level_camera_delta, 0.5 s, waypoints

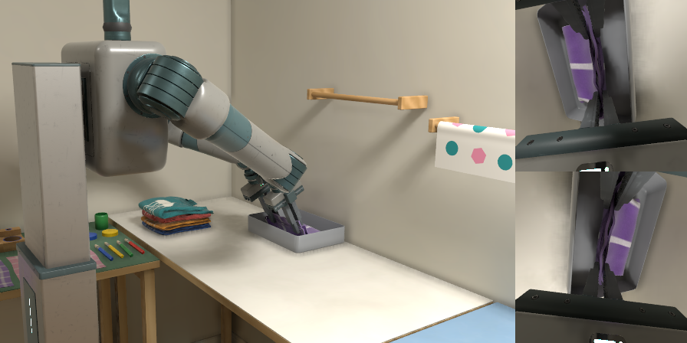R 140 573 1858, 37 89 25, 74 -45 50, 10. L 64 572 1973, 38 89 25, -74 45 -49, 9. Base. Camera 631, 0 20 98, 100 -1 0

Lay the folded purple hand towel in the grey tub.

R490524494497500505495 L491525493497500505496 B500500500
